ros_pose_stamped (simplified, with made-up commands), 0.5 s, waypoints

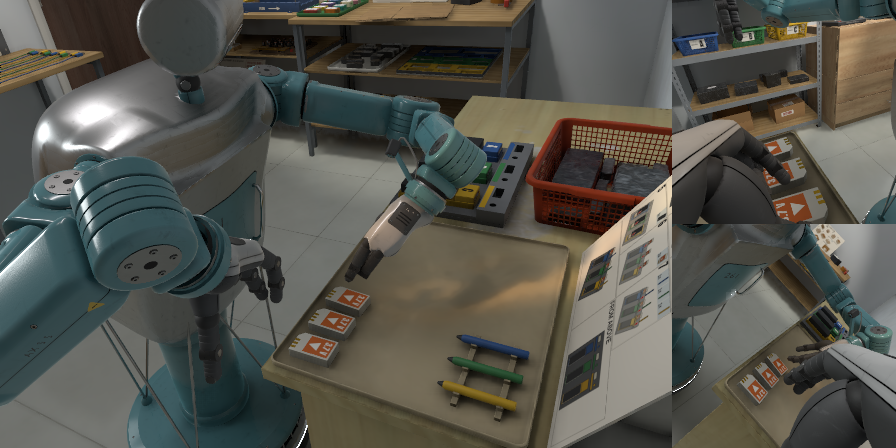R 449 -311 951, 0 -1 -100, -11 99 -1, 96, tips 15 -12 123, 21 106 124, 4 106 125. L 450 -26 824, -56 2 -83, 3 100 0, 26, tips 15 -18 124, 16 -75 125, 7 -44 74. Base. Camera 734 -608 1317, -40 74 -54, 90 42 -9
right_pose: {position: {x: 0.4491, y: -0.3112, z: 0.9512}, orientation: {x: 0.054, y: -0.999, z: 0.003, w: 0.002}}
right_gripper: {position: 0.0960}
right_thumb: {thumb_x: 0.0151, thumb_y: -0.0121, thumb_z: 0.1231}
right_index: {index_x: 0.0212, index_y: 0.1057, index_z: 0.1242}
right_middle: {middle_x: 0.0041, middle_y: 0.1063, middle_z: 0.1253}
left_pose: {position: {x: 0.4497, y: -0.0257, z: 0.8242}, orientation: {x: -0.012, y: -0.957, z: -0.005, w: 0.291}}
left_gripper: {position: 0.0261}
left_thumb: {thumb_x: 0.0154, thumb_y: -0.0180, thumb_z: 0.1244}
left_index: {index_x: 0.0155, index_y: -0.0746, index_z: 0.1252}
left_middle: {middle_x: 0.0067, middle_y: -0.0436, middle_z: 0.0740}
base: {forward: 0.0000, left: 0.0000, turn_left: 0.000}

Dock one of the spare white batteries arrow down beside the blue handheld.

right_pose: {position: {x: 0.4491, y: -0.3113, z: 0.9511}, orientation: {x: 0.053, y: -0.999, z: 0.002, w: 0.002}}
right_thumb: {thumb_x: 0.0150, thumb_y: -0.0120, thumb_z: 0.1231}
right_index: {index_x: 0.0212, index_y: 0.1056, index_z: 0.1243}
left_pose: {position: {x: 0.4439, y: -0.1645, z: 0.7989}, orientation: {x: -0.006, y: -0.924, z: -0.004, w: 0.381}}
left_gripper: {position: 0.0292}
left_thumb: {thumb_x: 0.0152, thumb_y: -0.0159, thumb_z: 0.1247}
left_index: {index_x: 0.0153, index_y: -0.0768, index_z: 0.1254}
left_middle: {middle_x: 0.0069, middle_y: -0.0436, middle_z: 0.0745}
base: {forward: 0.0001, left: -0.0002, turn_left: 0.000}
